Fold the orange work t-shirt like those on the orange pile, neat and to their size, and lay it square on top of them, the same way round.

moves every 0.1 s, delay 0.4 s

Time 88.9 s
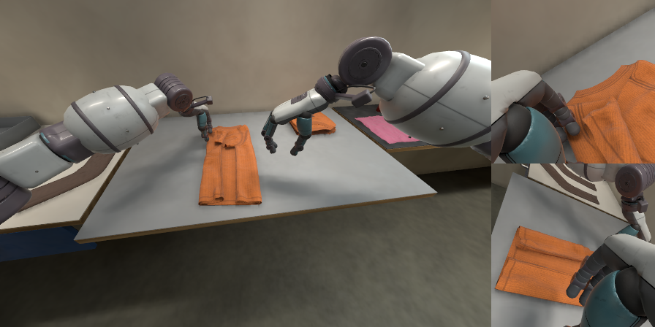C542 R529574347500600500404500529039t521528653i530588654m506588654e648554291 L460599407513599502503502400038t521471653i530413655m506413654e376562294 E492542

L517499501499503504500
L520499501499503505500
L522499501499504506500
L523498500499504506500
L524497500499504506500e518491514
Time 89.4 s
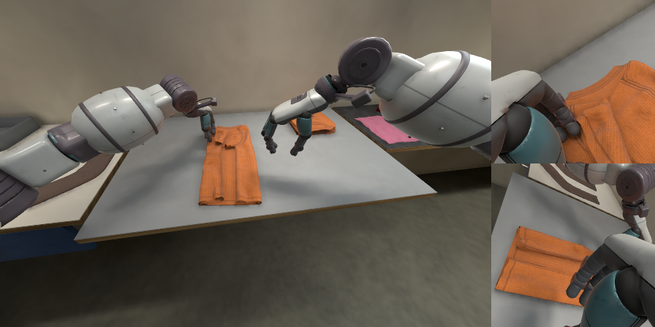C542 R528574347500600500404500529039t521528653i530588654m506588654e648554291 L463599407511599501501501400038t521471653i530413655m506413654e378562296 E492542

L524497500499504506500e517489513
L524498500499504506500
L524498499499504506500
L524498499499504505500
L524497499500505505500
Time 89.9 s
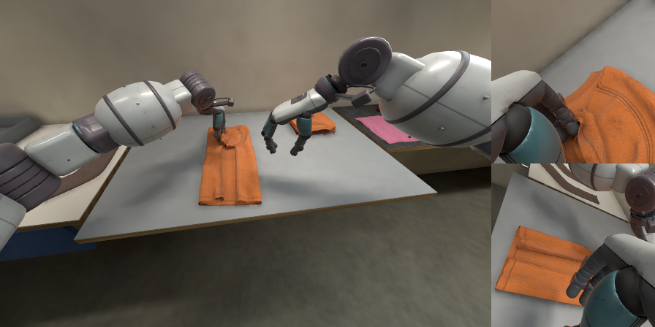C542 R529574347500600500404500529039t521528653i530588654m506588654e648554291 L475598407501600499494499400038t521471653i530413655m506413654e387559302 E492542

L523497499499504506500
L524498499499504506500
L523499499499504506500e520491510
L521500499499504505500e518491509
L518498499500503504500
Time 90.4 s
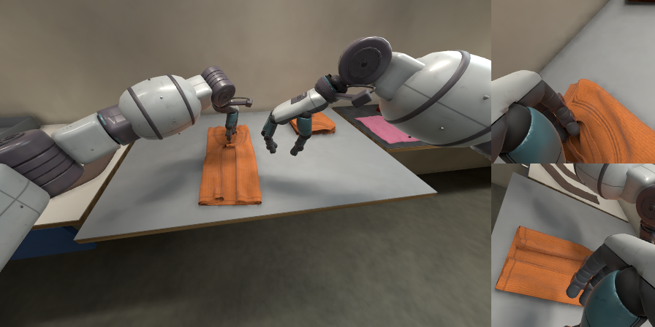C542 R529574347500600500404500529039t521528653i530588654m506588654e648554291 L486597407491600498487497401038t521471653i530413655m506413654e397555309 E492542

L514500499500502503500
L510500499500502502500
L506500500t500503500i500497500m500498500
L504496500m500497500
L503492501500500499500i500497500
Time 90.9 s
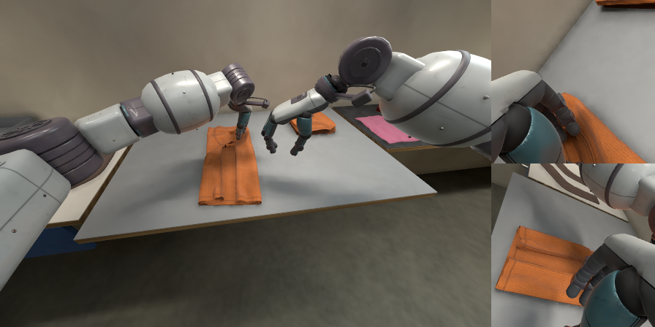C542 R528574347500600500404500529039t521528653i530588654m506588654e648554291 L497596406481598497481494402038t521471653i530413655m506413654e407551314 E492542

L499484503500500497500
L495479504501500495500
L488476506501500493500
L483477506501500493500e483494494
L478479507501500494500e480494492
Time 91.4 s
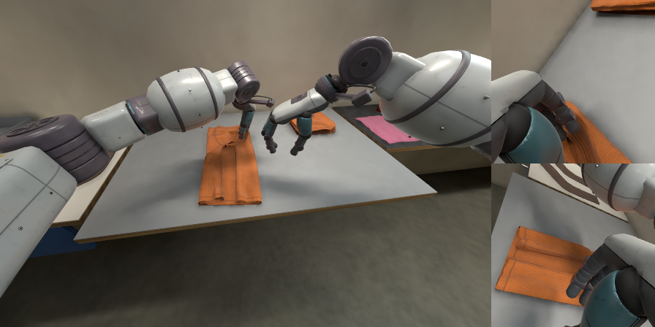C542 R528574347500600500404500529039t521528653i530588654m506588654e648554291 L499594406481598498480494402043t521474653i530410655m506410654e410550315 E492542

L477481507501500494500e481496492
L476484506500500493500e481499491
L478485506501500494500
L483489504501500496500
L490493503500500497500
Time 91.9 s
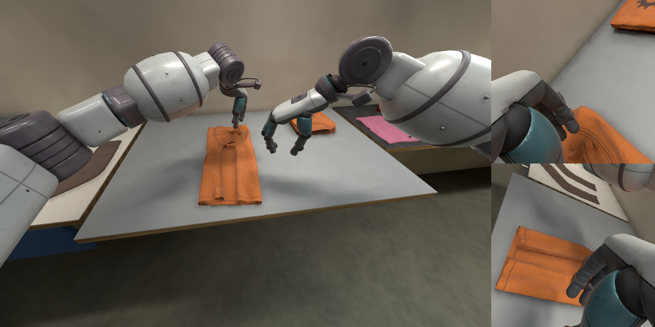C542 R529574347500600500404500529039t521528653i530588654m506588654e648554291 L492582409492600499479498402044t521474653i530410655m506410654e404548313 E492542

L495497502
hold
hold
hold
R500500502500501500500t500503500i500497500m500497500 L499500500t500497500i500504500m500503500
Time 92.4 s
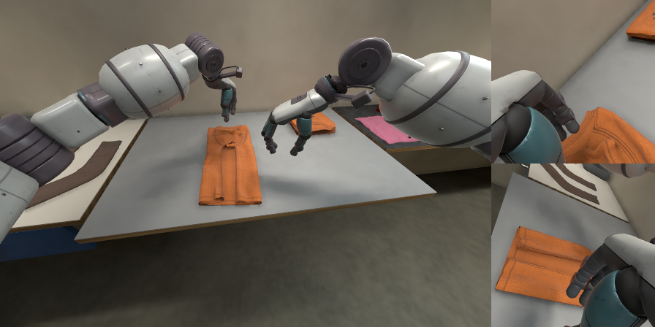C542 R529574347500600500404500529039t521528653i530588654m506588654e649554291 L484577412500600500479500402044t521474653i530410655m506410654e396548309 E492542

R499499505500502500500t500505500i500498500m500499500 L498500501t500495500i500505500m500505500
R498498511500503500500t501511498i500494499m500497499 L496500502i500505500
R497498516500504500500t500501500i500499500m500499500 L494500503t501495500m500501500
R496497522500505500500 L491501504500499499500t500501500m500501500
R495497528500506501500i500501501 L489501505t501500500i500502500
R494496534500508501500 L486501507501499499500t501493499i500506499m500504500
R492497538500510501500e483498518 L485500509t500500501i500499500m500501500
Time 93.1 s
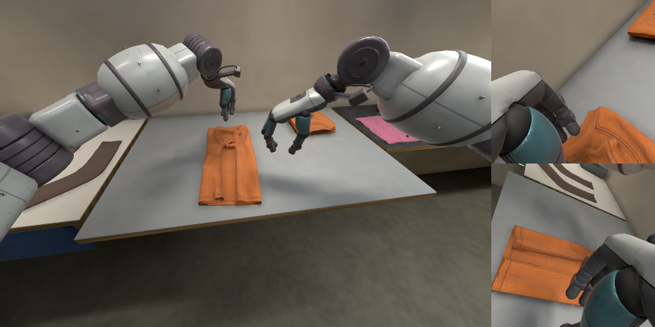C542 R528574350500600500405500532032t521533653i530585654m506586654e648554292 L483577412500600500479500402035t521470653i530414655m506414654e396548309 E492542

R490497542500511500500e481497520 L484501509500499499500i500498500
R489497543500511500500e479498521 L484502510500499499500m500498500
R488498543500510501500e477499521 L483503510500499499500
R487499544501511501500 L484504510500499499500
R487500544501511501500 L485503511
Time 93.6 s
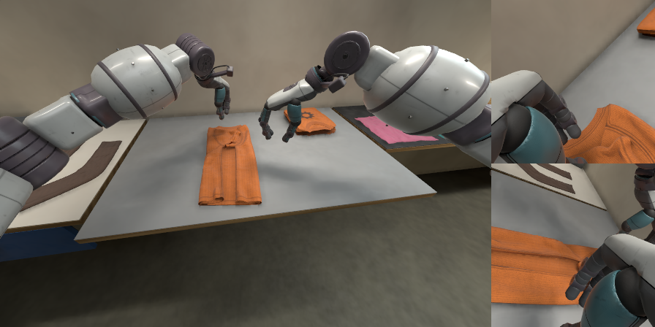C542 R525572365499600499410499543033t521531653i530585655m506585654e641555300 L477577415501600500480501402027t522465653i530419654m506417654e393549308 E492542

R486502543501511501500 L487505511500499499500
R485503543501511501500 L487506512
R484505543500511500500e473497519 L487507512501498499500
R484506542500511500500e473496518 L488508513
R484507541501511501500e472498517 L490509512
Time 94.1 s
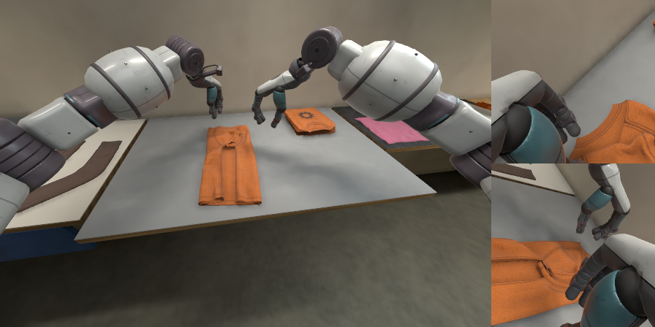C542 R519572387497600498420499560033t521531653i530585655m506585654e629555311 L469579421503600500482501402034t522469654i530416654m506415654e392550307 E492542

R483509541501511501500e471500516 L492511512500499499500
R483512541501511501500 L493512512
R482515539501511500500 L494515511500499499500e503503501
R482518538501511500500 L495515510
R483521534501511501500 L497516507501499500500
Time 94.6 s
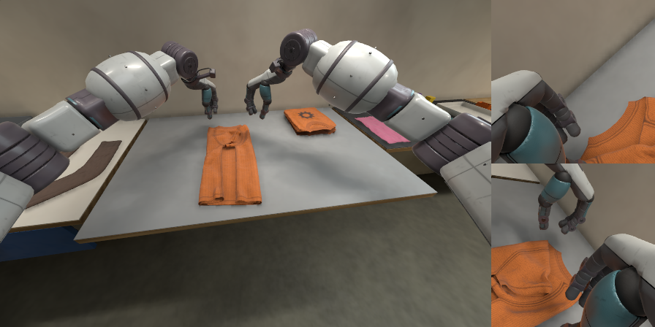C542 R512574409496600497433499574033t521531653i530585655m506585654e614554321 L463582427504600500484501401034t522469654i530416654m506415654e393551307 E492542

R485525530501510501500 L498517505501498499500
R489527523501509500500 L499516504
R492527517501508500500 L500513503
R495524510501507500500 L501510501
R497519505501505501500e498507499 L501508500500499500500
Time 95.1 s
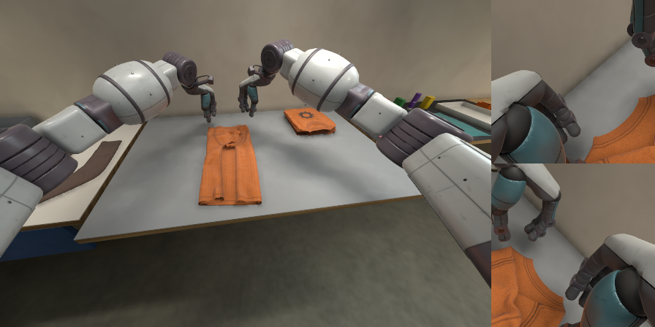C542 R503582429494600497448499585033t521531653i530585655m506585654e597555328 L460589432506600500486501401034t522469654i530416654m506415654e395553308 E492542

R499512502501503501500e501503499 L500505500
R500508501501502500500 L500503500
hold
hold
hold
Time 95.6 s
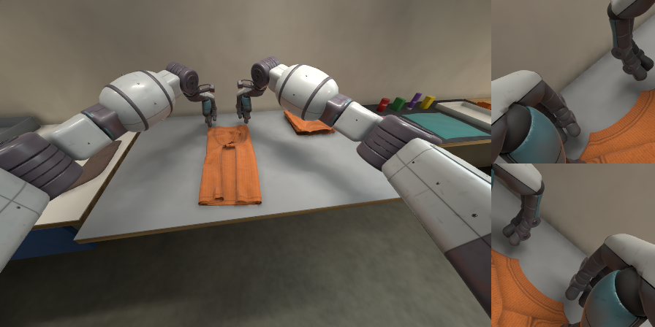C542 R499595437493600498460499592033t521531653i530585655m506585654e590559330 L460596434507600501488502401034t522469654i530416654m506415654e396557308 E492542

hold
R501502500 L500501499
R500504500499500500500 L501503499499500500500
R500506501498500500500 L502506499
R500507501498500500500 L503507499498500500500
R500509501498500500500 L502508499497500500500
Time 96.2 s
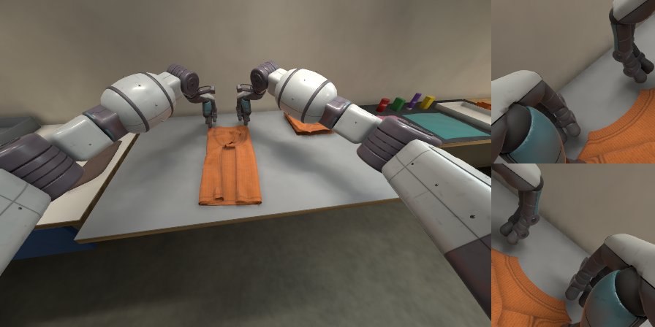C542 R499597437493600499461498592033t521531653i530585655m506585654e590560330 L460597434507600501488502401034t522469654i530416654m506415654e396557308 E492542

R500509501498500499500 L502508499
R500509501498500499500 L501508500498500500500
R500509501498500500500 L500508500498501501500
R499507500 L500506500498501501500
R500504500499500500500 L501504500
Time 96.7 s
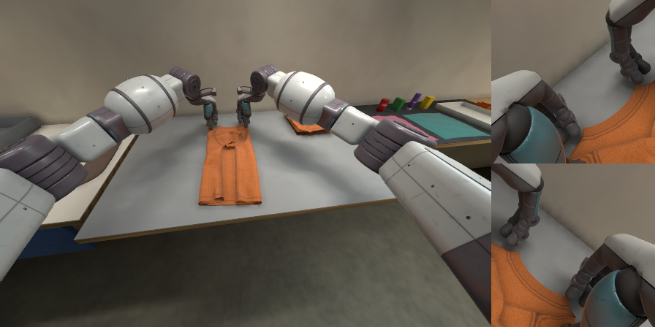C542 R499601437493600496461501592033t521531653i530585655m506585654e589561330 L461600433507600498488499401034t522469654i530416654m506415654e397558308 E492542

R500502500 L501502500t500500499
hold
hold
hold
hold
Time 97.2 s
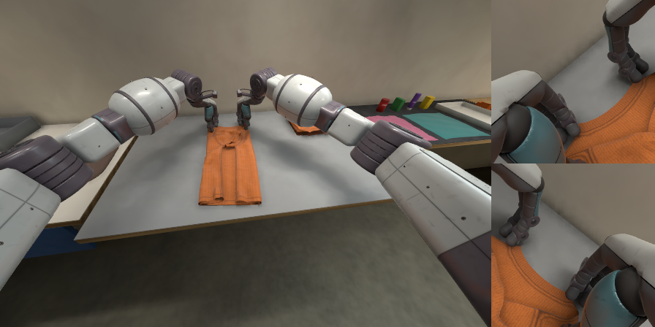C542 R499604437494600493461504592033t521531653i530585655m506585654e587562331 L461603433506600495487496401033t521469654i530416654m506415654e399559309 E492542

R500502500i500500499 L500502500
R500503500t501500500
L500503501
R500503501 Lt500499500i500501500
Ri500500501m500499500 Lt500495500i500503500m500501500
Lt501493499i500505499m500502500
Rt500501500i500501500 Lt501493499
R500503500i500499500 L500502500t501489497i500507498m500504499
R500503499t501508499i500495499m500498500 L500502499t501491498m500504499
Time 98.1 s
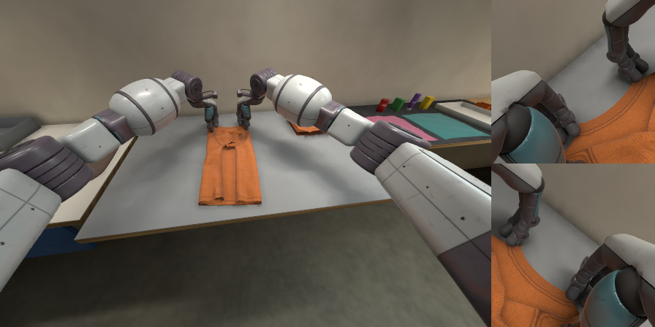C542 R499604438494600493461504592033t521531653i530585654m506585654e586562331 L461603433506600495487496401033t521469653i530416654m506415654e399560310 E492542

R501502498t501516496i500489498m500495499 L499502498t501486497i500508498m500506499
R501502498t502525493i500484496m500492498 L499501498t501489497i500507498m500505499
R501502498t502522493i500486496m500492497 Lt501487496i500509498m500505499
Ri499491497m500494498 L500500499m500505499
R501500498t501509497i499493498m500495499 L500500498t500493498i500507499
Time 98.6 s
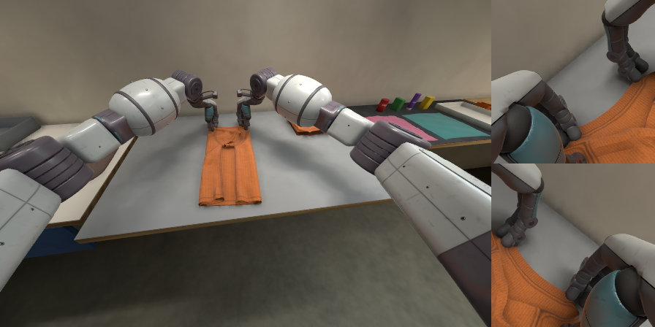C542 R499604437494600493461504592030t521533653i530583654m506584654e587562331 L461604433506600495487496401017t522458651i530424653m506419653e399560309 E492542

R501500498 L499500497t500493498m500504499
R501500498t501510497i500491498m500497500 Lt500491497i500509497m500504499
R501501498t501511497i500490497m500497500 L500501498
R502501498i500489497m500497500 L500501497t501487496i499511496m500504499
R502501497t502512496i500488496m500496500 L499501496i499512496
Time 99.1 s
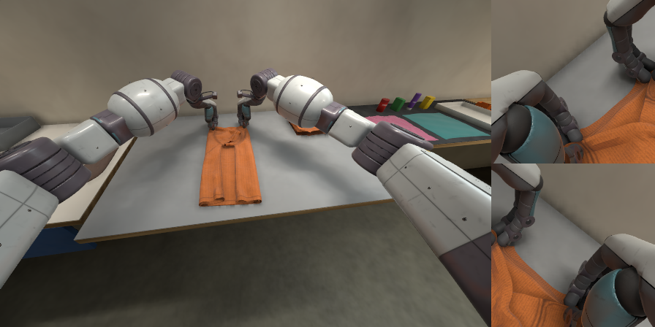C542 R499604436494600493461504592000t523552648i529571652m506574651e588563330 L461603432506600495487496401001t523449649i530429652m506426652e398560308 E492542

R502500496t502513495i500487495 L499501496t501487495m500504499
R502501496i500486495m500497499 L499501496t501486495i500514495m501504499
R502501496t502514495m500497499 L500501495m501505499e494496498
R502501496 L500501495e494496498
Ri499485495 Lt501485494i499515495e498501499
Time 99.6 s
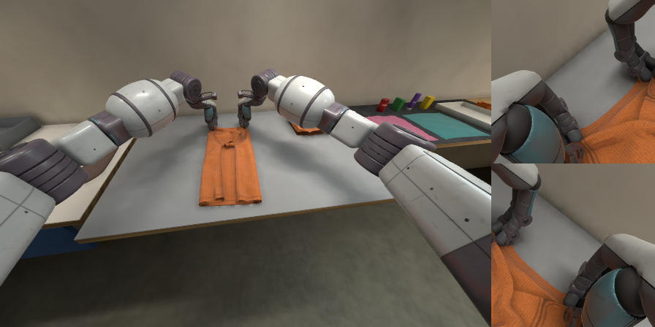C542 R500604435494600493461504592000t522553649i530571653m506569652e590563329 L461604430506600495487496401000t523448650i529429653m506429652e396560307 E492542

Rt502514495m500498500 L499501499m500505498
R500501500 Lt501484494
Rt502515494i499484494m500498500 Li500516494
Rt502516493m500498499
R500501500i499483494 L500501500t501483493
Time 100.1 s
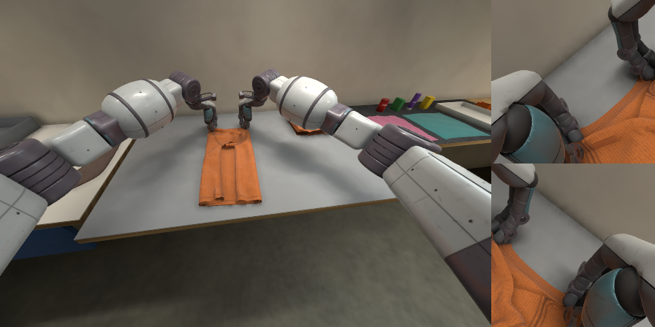C542 R501604433494600493461504592000t522554650i530571654m506566651e592563329 L461603428506600495487496401000t523448650i530429654m506431652e394560307 E492542

R500499499m500498499 L500499499m500505499
R501497498 L500496498
R501493496501500500500 L500492496501500500500
R501488494502500500500t502517493m501497499e509494498 L501488494502500500500t501483493i499516494m500504498
R501483491503500500500e512492497 L501484491503500500500
R501479488503501501500i499483493e513493497 L502480489503500500500i498517494
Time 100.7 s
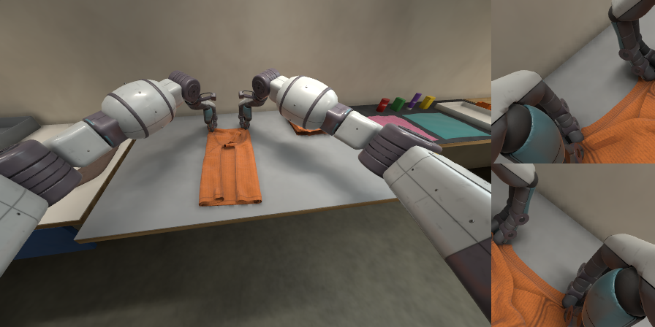C542 R501604432494600493461504592000t522554650i530570654m506565651e592563329 L461603427506600495487496401000t523448651i531429654m506432653e394560306 E492542

R502477485503501501500m500497499e515494496 L501477486503500501500
R503475483504501501500t502517493e518493495 L501476484503500501500
R502475482504500500500 L502475482504500501500t502482493
R503475481504500500500 L502476481504500501500m500503499e484491491
R502476479503501501500 L503476480504501500500e484491490
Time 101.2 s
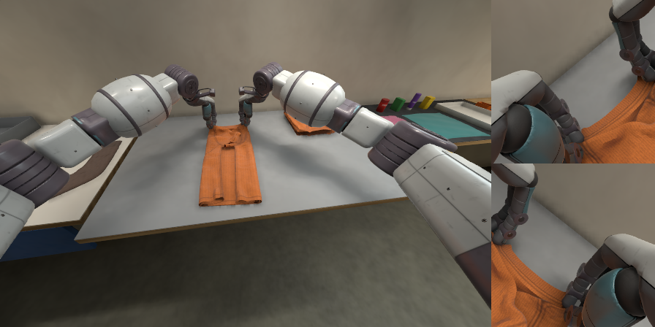C542 R501596428493600497462500592000t522554650i531570654m506565652e597561328 L461596424506600499487500401000t522448650i530430654m506434652e390558304 E492542

R503477479503501501500 L502477479503501500500i500517493m501504499e485492490
R502478478504501501500 L502477478503500500500i500518493e485492490
R503479477504501500500 L502479478504500501500t502481493
R503480476504500500500 L503480477504500501500m500504498
R503480476503500501500 L503481476504501501500
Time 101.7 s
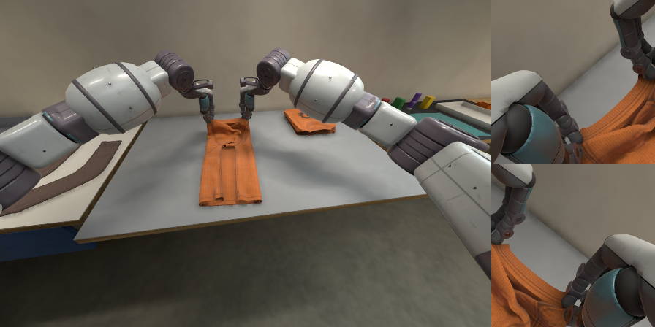C542 R502583419492600505463492593000t522555650i531570654m506565652e606558324 L462583414504600507486508401000t522448651i529430655m506435652e382554300 E492542

R503482475503501501500 L502482475503501501500t502481492i500519493m500505498
R503482474504501500500 L502482475503500501500
R502483473504501500500e513494493 L503482475504500500500
R503484473504501500500e515492492 L503484474504500500500t502480492
R503485473503501501500 L503485474503501501500m500505498
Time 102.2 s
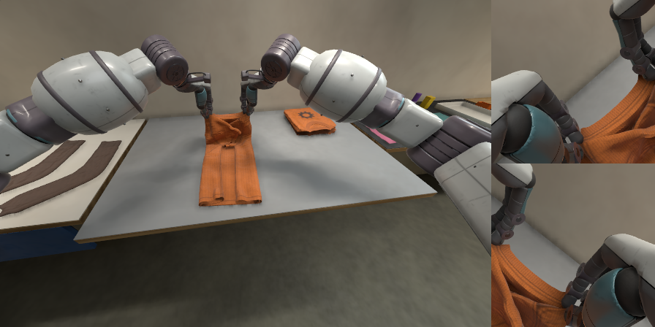C542 R504572407491599513464485592000t522555650i531570654m506565652e614555321 L463572402503599515486515402000t522447651i529429655m506434653e374551295 E492542

R503486475503500501500 L503487475503500501500
R503488477503500500500 L502488477503500501500e490493491
R502491480502500500500 L502491480502500500500i498519492
R501493484502501500500 L501492485502500500500
R501495488 L502495488
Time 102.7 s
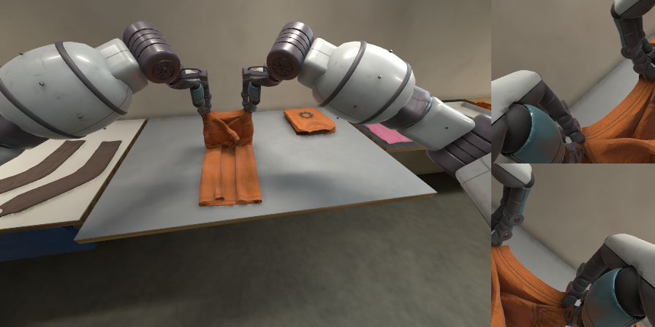C542 R505564393490597520466477591000t522555650i531569654m506566652e621553317 L464563390502598522485522404000t523447652i531430655m506436653e368549289 E492542

R501497493 L501497493
R501498496500500500500 L500498496
hold
hold
L500500500
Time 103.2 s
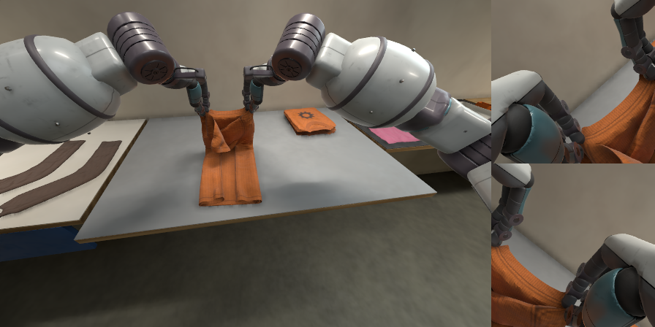C542 R506560385490596525467474591000t522555650i531569654m506566652e625552314 L465559381502597526485526405000t522447652i531430655m505436653e364548286 E492542

R500500500
L500500500501500500500
hold
L500500500
hold
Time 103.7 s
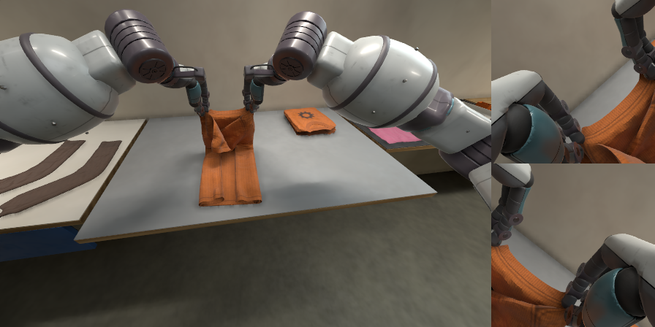C542 R506559384490596525467473590000t522555650i531569654m506566652e625552314 L465559380502597526485526404000t522447652i531430655m505436653e364547285 E492542

hold
hold
hold
hold
hold
hold
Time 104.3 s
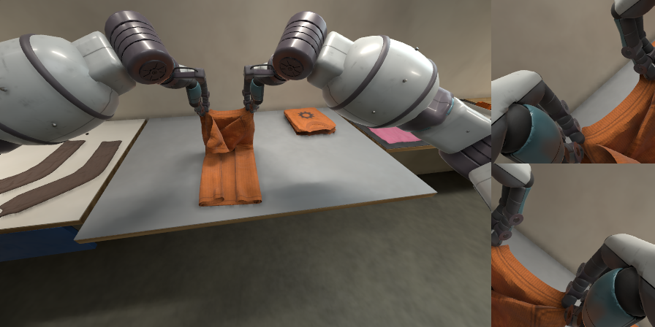C542 R506559384490596525467474591000t522555650i531569654m506566652e625552314 L465559380502596526485526405000t522447652i531430655m505436653e364547285 E492542

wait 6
R500500501 L500500501 B499500500
R500500503 L500500503 B498500500
R499500504 L499500504 B496500500
R499500504 L499500504 B495500500
R499499504 L499500505 B494500500
R499499506 L499499506 B494500500
R499500508 L499500507 B493500500
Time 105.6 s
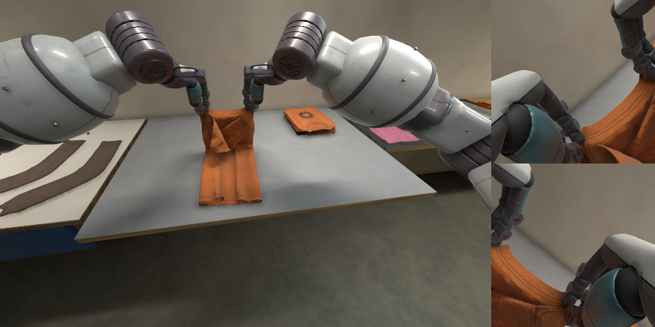C542 R506560385490596524467474591000t522555650i531569654m506566652e625552314 L465559381502596526485526405000t522447652i531430655m505436653e364547286 E492542

R499500509 L499500508 B492500500
R499500509 L499500509 B490500500
R499499510e498497502 L499499510 B489500500
R499500511 L499499511 B489500499
R498499511 L498500512e503496503 B488500499
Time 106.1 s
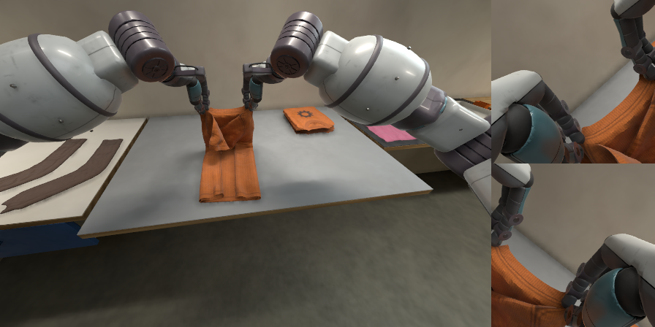C542 R505560388490596524467474591000t522555650i531569654m506566652e624552315 L465559384502596526485526405000t522447652i531430655m505436653e365548287 E492542

R498501513 L498500513 B487500500
R498500514 L497500513 B486500500
R498499513 L497500513 B486500500
R498499514 L498500515 B485500500
R498500516 L498500516 B485500500
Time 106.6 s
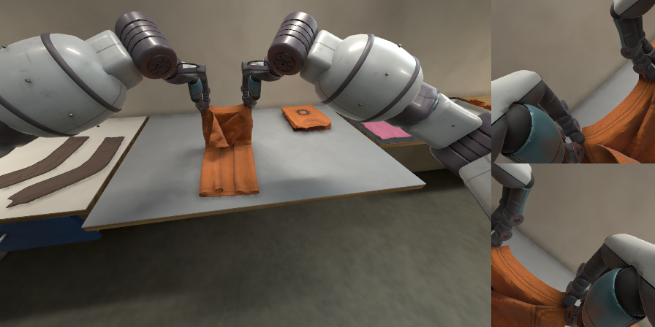C542 R505560393490596524467474591000t522555650i531569654m506566652e622551317 L464559390502596526485526405000t522447652i531430655m505436653e367547289 E492542

R498501516 L498500516 B484500500
R498500516 L497500516 B483500500
R498499516 L497500517 B483500500
R498499517 L498499516 B483500500
R497500518e493497505 L498499517e506496506 B482500499
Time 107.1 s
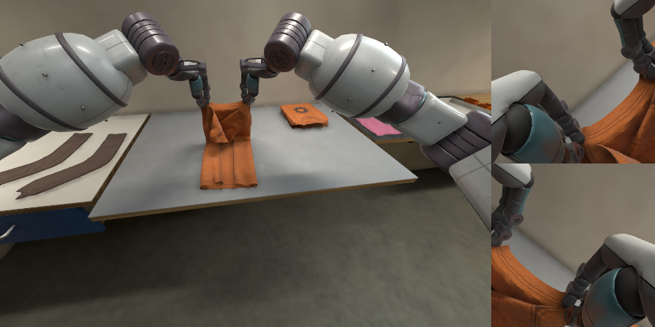C542 R504560401490596524467474591000t522555650i531569654m506566652e618551319 L463559398502597526485526405000t522447652i531430655m505436653e369547291 E492542

R497501518 L497500518 B482500499
R498499517 L497500518 B482500500
R498499517 L498499517 B482500500
R497500518 L497500518 B482500500
R498500518 L497500518 B482500500
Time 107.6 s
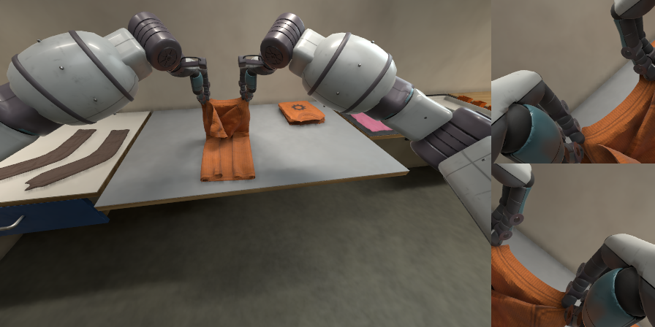C542 R502560410490597524467474591000t522555650i531569654m506566652e614551322 L462559406502597526485526405000t522447652i531430655m505436653e373547294 E492542

R498500518 L498500518 B482500500
R498500517 L498500517 B482500500
R497499517 L497499517 B482500500
R498500517e491496504 L497500517e508495506 B483500500
R497500517e493495503 L498500517 B483500499
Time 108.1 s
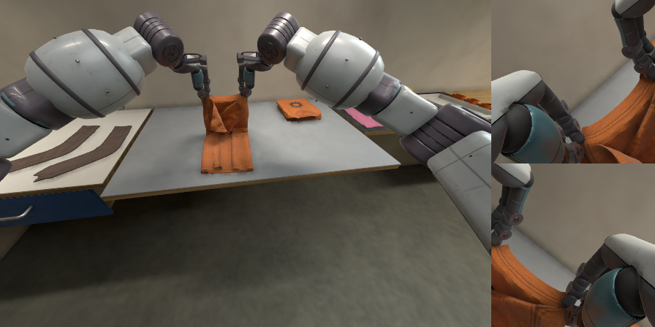C542 R501559420490596524467474591000t522555650i531569654m506566652e608550324 L461559417502597526485526405000t522447652i531430655m505436653e378546298 E492542

R498499516 L497500516 B483500499
R498500515 L498501515 B484500500
R498499515 L498499515 B485500500
R497500515 L498500515 B485500500
R498501514 L497501515 B485500500
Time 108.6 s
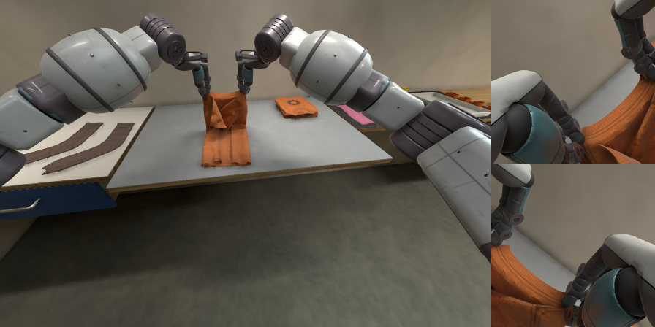C542 R500560428490596524467474591000t522555650i531569654m506566652e604549327 L459559425502597526485526405000t522447652i531430655m505436653e381545301 E492542

R499500513 L498500513 B486500500
R499500512 L498499512 B487500500
R498500512 L498500512 B488500500
R498501512 L498500511 B489500500
R498500510 L499500510 B490500500
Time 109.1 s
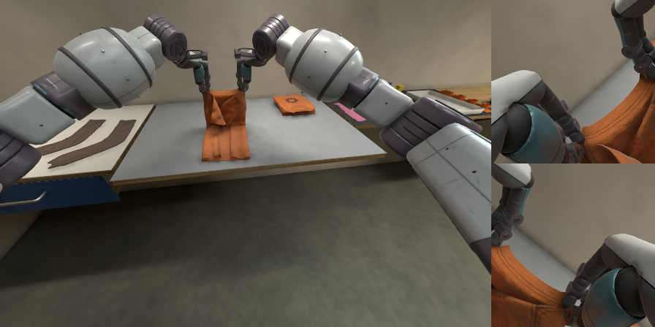C542 R499559436490596524467474591000t522555650i531569654m506566652e598548329 L458559432502597526485526405000t522447652i531430655m505436653e386545304 E492542

R499500509 L499500509 B491500500
R499499508 L499500508 B492500500
R499500507 L499500507 B493500500
R499500506 L499500507e503495502 B493500500
R500500506 L499500506 B494500500
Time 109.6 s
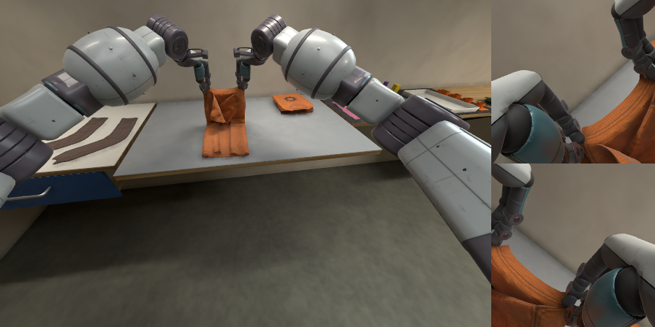C542 R498560442490596525467473591000t522555650i531569654m506566652e594548331 L458559438502596526485526405000t522447652i531430655m505436653e390544307 E492542

R500499504 L500499504 B496500499
R499499503 L500500503 B497500499
hold
L499501501
R500500500 L499500500
